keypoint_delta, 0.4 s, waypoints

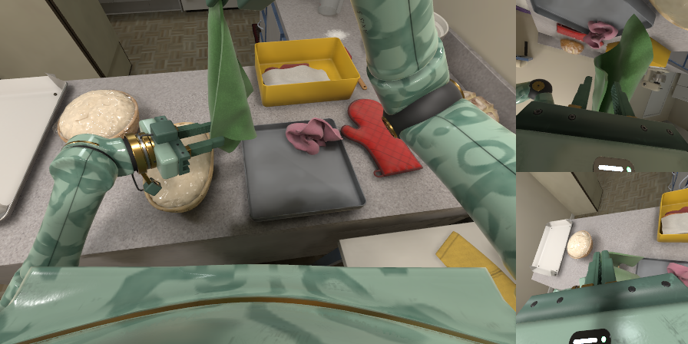R -55 134 348, -52 62 59, 84 26 47, 3. L -92 348 288, 79 31 54, -56 0 83, 35. Base. Head 0 60. Camera 549, 0 87 50, 100 0 0

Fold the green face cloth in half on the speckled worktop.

R500500500503501501496498497 L506503504500499500500499500 B500500500
